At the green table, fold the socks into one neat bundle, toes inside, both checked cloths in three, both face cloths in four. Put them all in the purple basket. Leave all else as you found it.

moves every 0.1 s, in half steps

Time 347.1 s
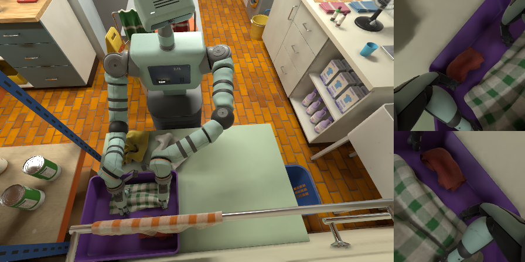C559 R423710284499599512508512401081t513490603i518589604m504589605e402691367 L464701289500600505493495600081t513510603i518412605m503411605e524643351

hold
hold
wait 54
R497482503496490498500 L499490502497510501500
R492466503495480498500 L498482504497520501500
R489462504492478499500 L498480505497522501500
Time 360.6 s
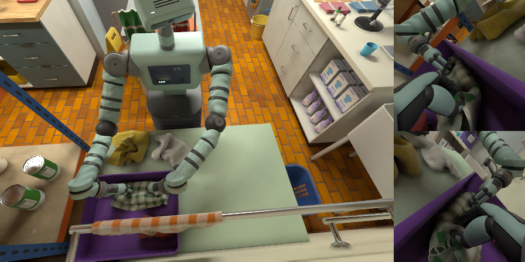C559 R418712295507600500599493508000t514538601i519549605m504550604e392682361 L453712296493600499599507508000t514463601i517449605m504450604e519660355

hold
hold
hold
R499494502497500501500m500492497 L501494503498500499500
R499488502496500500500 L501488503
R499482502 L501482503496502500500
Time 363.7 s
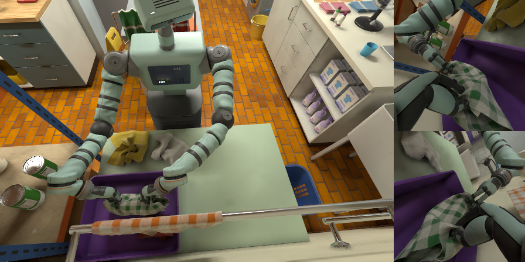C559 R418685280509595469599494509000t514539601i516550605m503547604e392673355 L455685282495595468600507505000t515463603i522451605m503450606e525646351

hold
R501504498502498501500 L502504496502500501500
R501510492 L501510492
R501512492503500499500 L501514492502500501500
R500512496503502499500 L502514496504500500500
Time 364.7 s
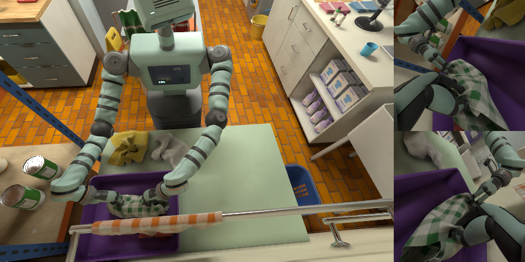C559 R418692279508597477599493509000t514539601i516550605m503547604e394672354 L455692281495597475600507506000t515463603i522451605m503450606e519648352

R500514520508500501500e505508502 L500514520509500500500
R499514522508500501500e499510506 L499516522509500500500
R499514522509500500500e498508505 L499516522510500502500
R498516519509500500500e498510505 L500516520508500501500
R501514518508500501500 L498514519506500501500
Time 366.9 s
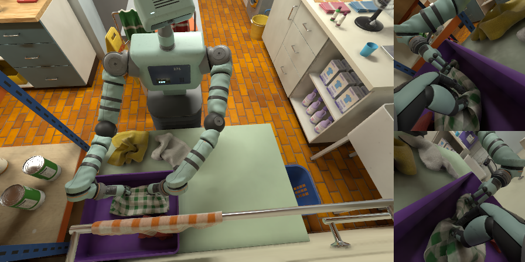C559 R418710293507600500599493507000t514539601i516550605m503547604e393680359 L453710295493600499599507508000t515463603i522451605m503450606e518658355

R501504503501500503500 L501504503
R501510503 L501510503501500498500
R501510503499500502500 L499510502
R499508502499500502500t502516492i501484493 L499506502499500497500t501480491i494515494m501509496
Rt501512495i501486495m500497499 Lt500486494i495511496m501507497
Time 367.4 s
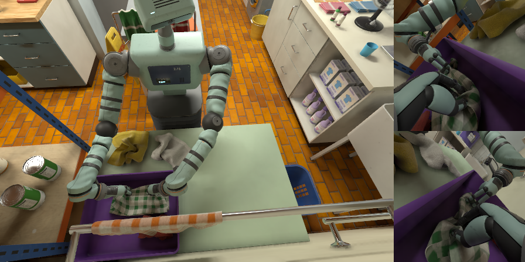C559 R418712293506600501600494507000t514539601i516550605m503547603e393680359 L453712295495600500600505508000t514464603i521451605m503451605e516658355

R499500502499500502500t501510495i501487495m500498499 L501502503t500488495i496510496m501506497
R497500501t500506498i500490497m500499500 L504502502t501492497i499508497m500504498
R496500500t499496501i500497499m500502501 Lt500501500i500503499m500501499
R496500500t498489503i500501500m500505502 L505500502t500508501i500498500m500497500
Rt498488503i500502500 L507500503t500508501i500499500m500498500
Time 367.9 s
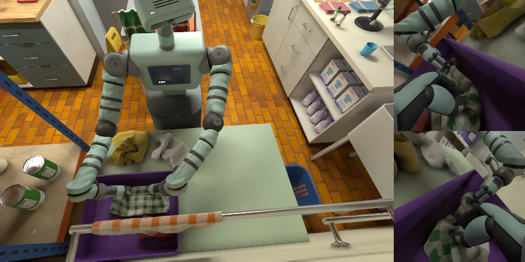C559 R417712293505600500600495507001t514535603i518549605m503549605e393680359 L454712295495600499600505508004t513467604i518450605m503450605e517658355

R497498503t499486502i500505500m500506501 L507500503501500498500t500511501i500495500m500495500
R495498502499500502500t499490501m500502500 L505498502t500505500i500497500m500498500
R495500502t499488501i500505500m500504500 L504498502t500505500i500494500m500495500
R497500501i500502500m500502500 L505498502t500502500m500498500
R496500500t500489500i500503500m500504500 Lt500504500m500496500
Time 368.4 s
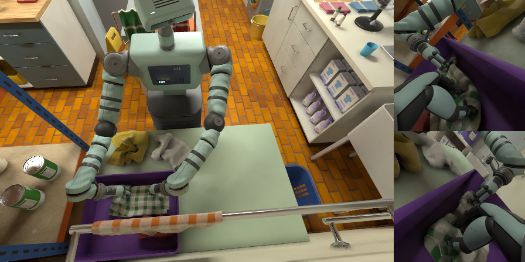C559 R416712293504600500600496507020t512523605i518555605m503555605e393680359 L455712295496600500600504508019t513476604i518444605m503445605e518659355

R495500502 L505500502
R495500502t500491500i500504500m500504500 L505500502t500504500i500498500m500496500
R495500502t500492500i500504500m500504500 L505498502
R495500502t500493500i500504500m500504500 L505498502t500504500i500496500m500496500
Rt501493500i500504500m500504500 L505500504i500498500m500498500
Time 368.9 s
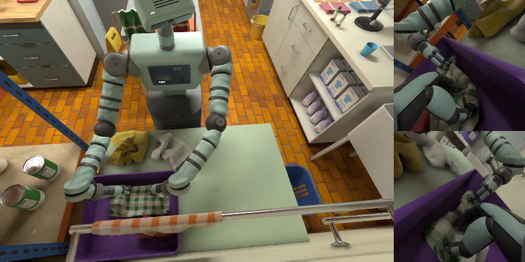C559 R414712293504600500600496507033t512514604i518560605m503560605e392680359 L457712295496600500600504508028t512481604i518440605m503440605e520659355

R497500503i500503500 L505500504t500504500i500496500m500496500
R495500502t501493500i500504500m500504500 L505498502i500498500m500498500
R495500502 L505498502t500504500i500496500m500496500e502492496
R495500502499500502500t501494500i500504500m500504500 L505500502501500498500i500498500m500498500e502492496
R495500502 L505500502t500504500i500496500m500496500
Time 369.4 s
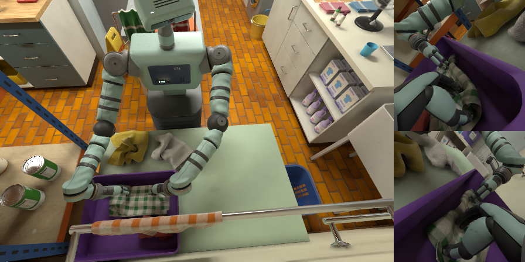C559 R413712293503600500600497507044t513509604i518565605m503565605e391679359 L458712295496600500600504508037t512485604i518435605m503436605e522658355

R496500500t500495500i500504500m500504500 L505498502i500498500m500498500
R496500500 Lt501505500i500496500m500496500
Rt500496500i500504500m500503500 L504500502t500503500i500498500m500498500
R497500503m500503500 L505500502t500504500i500496500m500496500
R495500502t500496500i500504500m500503500 Lt500502500i500498500m500498500
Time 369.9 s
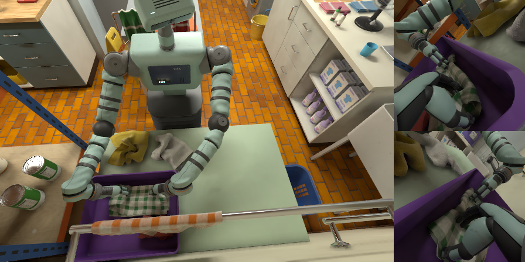C559 R412712293503600500600497507051t513505604i518569605m503569605e391679359 L459712295497600500600503508045t513490604i518432605m503432605e523658355

Rt500496500m500503500 L504498502t500504500i500496500m500496500
R497498501t500496500i500503500m500503500 L504498502t500502500i500498500m500498500
Rt499496500i500503500m500503500 L503498503t500505500i500496500m500496500
Rt499496500i500503500m500503500 L503500503t500502500i500498500m500498500
Rt500499500i500503500m500503500 Lt500505500i500496500m500495500
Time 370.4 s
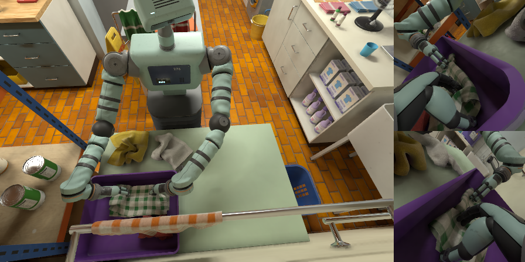C559 R411712292503600500600497507060t513501604i518574605m503574605e390679359 L460712295497600500600503508054t512494604i518427606m503427605e524659355

Rt500502500
L501498503499500497500
Ri500501500
R499498502 L501498503500500500500
R499498502501500503500
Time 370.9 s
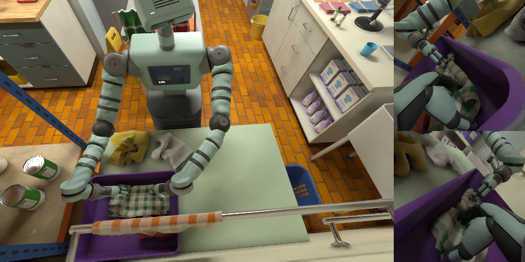C559 R411712292503600500600497507062t513502604i518576605m503576605e390679359 L460712295498600500600502508062t512498604i518424606m503423605e524658354

hold
R501500503500500500500
R501498503
R501492503 L501492503
R501484503 L501484503
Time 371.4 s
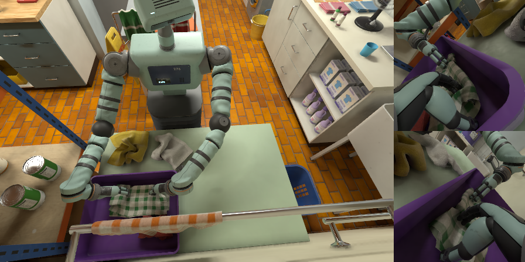C559 R411711292503600500600497507062t513502604i518576605m503576605e390679359 L460711295497600500600503508062t512498604i518424606m503423605e524658354

R501478503 L501478503
R501476503 L501476503
R501474503 L501474503
R499472502 L501472503
R499470502500502500500e500492496 L501470503500498500500
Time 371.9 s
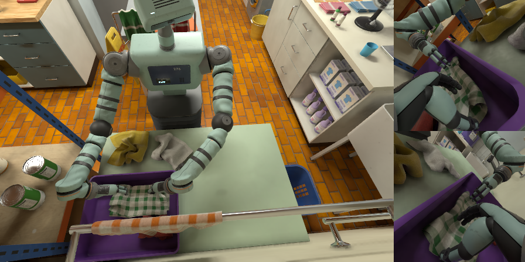C559 R411705293502600500600498507062t513502604i518576605m503576605e389677358 L460705295498600500600502508062t512498604i518424606m503423605e526655353

R501468503500504500500 L505468504500496500500
R501464503499506502500 L508464506501496498500
R500460504499506502500 L510462507501494498500
R500458504499506502500 L512458508501494498500
R500456504501506503500 L516456509501494498500
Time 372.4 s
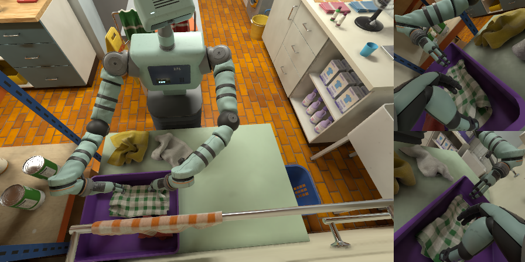C559 R411695293501600499600499502062t513502604i518576605m503576605e386675358 L462695296499600500599501513062t512498604i518424606m503423605e532651352

R498452504502506501500 L518452508501494498500
R498454504500504500500 L516454507
R500470504 L510472507500498500500
hold
L501498503
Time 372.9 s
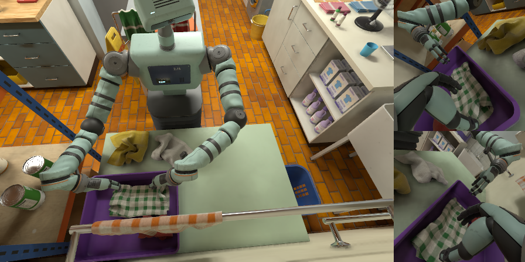C559 R411686293500600500600500499062t513502604i518576605m503576605e383671357 L465686297500600500599500516062t512498604i518424606m503423605e538646352

hold
L497502501t500497500i500502500m500503500
L487512490497498501500t500495500m500501500
L477524479496496500500t501490500i500505500m500503500
L473530477494496499500t500497500m500504500
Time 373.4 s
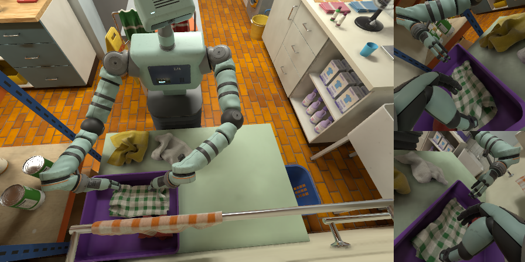C559 R411686293500600500600500499062t513502604i518576605m503576605e383671357 L463689295500600499598501517055t513493604i518426606m503425605e533648352

L474530480493496501500t500494500m500503500
L478530481493494501500t501486499i499509500m500507500
L481530483493494501500t500496500i500504500m500504500
L484530486493496501500i500504500m500505500
L486530492493496501500t500498500i500502500m500502500
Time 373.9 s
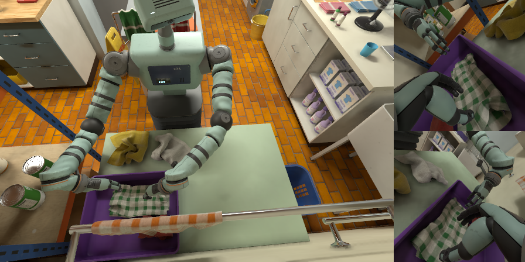C559 R411686293500600500600500499062t513502604i518576605m503576605e383671357 L456698289499600493598502521039t513485604i518434606m503432605e524651352

L491528496493494501500t500488498i500508499m500504499
L496528498494494499500t500499500i500503500m500504500
R501498503 L498530499t500496499i500505499
L499532502t500506501i500499500e489510504
L501530503m500501500e492508503
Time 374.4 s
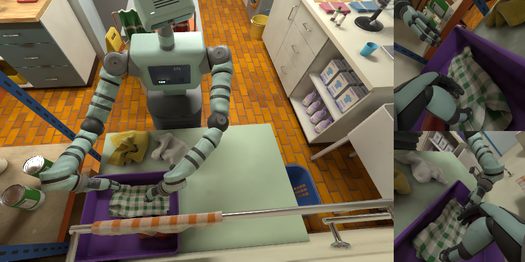C559 R411686293500600500600500499062t513502604i518576605m503576605e383671357 L455707288499599490597503525029t513480604i518440605m503437605e521655354

L501524503
L501518503
L501512503i500499500
L501508503
L502504501t500502500i500497500m500498500
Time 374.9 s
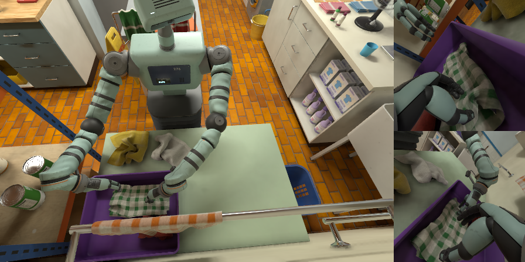C559 R411686293500600500600500499062t513502604i518576605m503576605e383671357 L455712288499599490597503525034t513484604i518438605m503437605e520657354

L504502502t500503500
Lt499504500i500497500m500498500
Lt499506500i500497500m500498500
L505500502t499506500m500498500
L509500504t499508500i500497500m500496500
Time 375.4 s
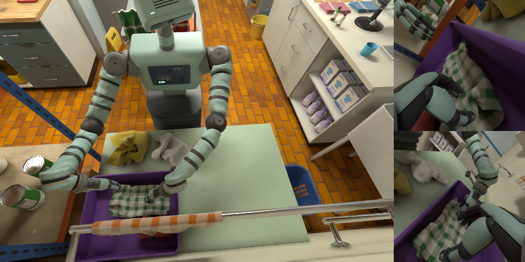C559 R411686293500600500600500499062t513502604i518576605m503576605e383671357 L455712288499599490597503525041t513487604i518433605m503434605e520657354

L509500504m500498500
L507500505t500508500i500496500m500496500
L507500505i500498500
L509500504t501508500i500496500m500496500
L509500504
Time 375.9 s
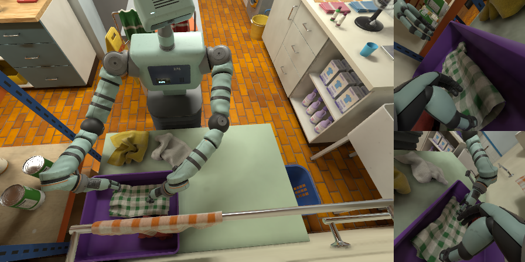C559 R411686293500600500600500499062t513502604i518576605m503576605e383671357 L457712288499599490597503525053t512495604i518430605m503429605e523658354

L507500503t501508499i500495500m500496500
L505500504m500496500
L503498503t500507499i500496500m500495500
L503496503t500504500
L503490503t500501500
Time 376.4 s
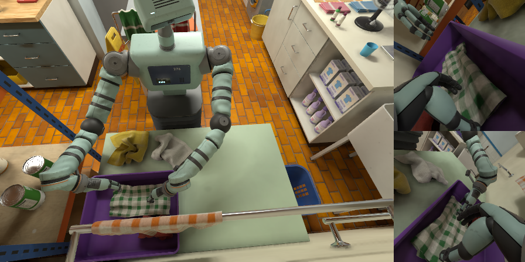C559 R411686293500600500600500499062t513502604i518576605m503576605e383671357 L458712289499599490597503525068t513504604i518424605m503423605e525658354

L501482503t500496501
L501470503t500495501
L499460502
L501454503t500497500
L501454503
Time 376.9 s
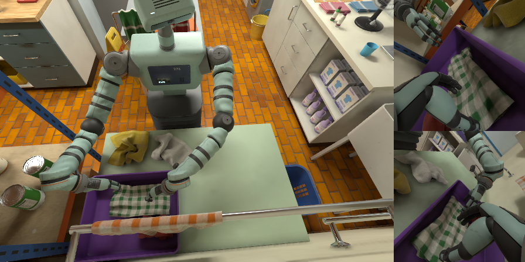C559 R411686293500600500600500499062t513502604i518576605m503576605e383671357 L458703289499599489597503525064t513499605i518423605m503423605e527654353

L501470503
hold
hold
hold
R503488499505512498500 L508480501507492503500
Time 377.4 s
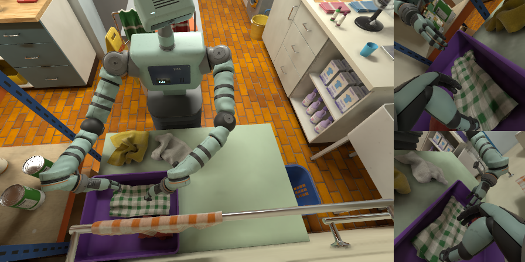C559 R411686293500600501600500498062t513502604i518576605m503576605e383671357 L459699289499600490597503525063t513498604i518423605m503423605e528652353

R504480495512524499500e505492493 L517460501515482506500
R506478496512528497500e505490493 L522454501516478507500
R509478495513526495500e500490496 L524458500516478507500
R509478495512526497500e501490494 L521460503518478508500
R509482495512528497500 L522462501518478508500
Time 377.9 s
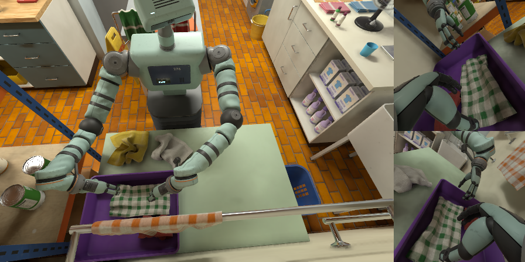C559 R413680292505599512596499472062t513502604i518576605m503576605e383668355 L464687289492600506589504546063t513498604i518423605m503423605e534647352

R509482495512526497500 L522464499517478505500
R511482494512526497500 L522468501519478506500
R513484495512528497500 L523470502518478508500
R513486495513526495500 L523474502516478509500
R514486493514524489500 L526478501514478513500
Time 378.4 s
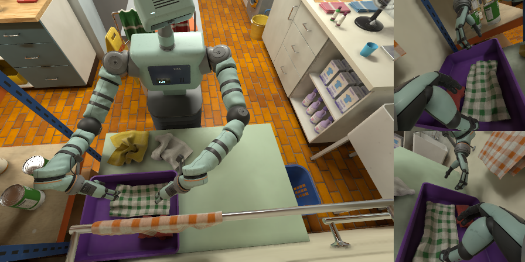C559 R416676290514596523586500448062t513502604i518576605m503576605e383666354 L470679289482596520577501564063t513498604i518423605m503423605e540642352

R514488493512524483500 L526482501512478518500e538496508
R518488495511524481500 L529482500511476520500e542500510
R520488494513524482500 L530484500511476520500
R523490493513524482500 L530486500510478522500
R526490492513524482500 L529486498508478521500
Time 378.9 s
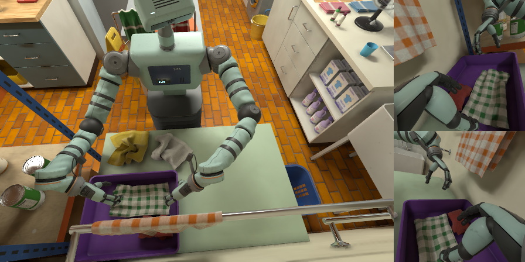C559 R422672287537588529571494429062t513502604i518576605m503576605e384668354 L477675288459588523559507580063t513498604i518423605m503423605e551643355

R527490492513524480500 L529486498510476522500
R529492493512524479500 L531486499510476522500
R530492491511522481500e520520504 L532488497511478520500
R530492491513522482500e523518503 L532490497511478520500
R532494492513524482500 L530490496508476521500
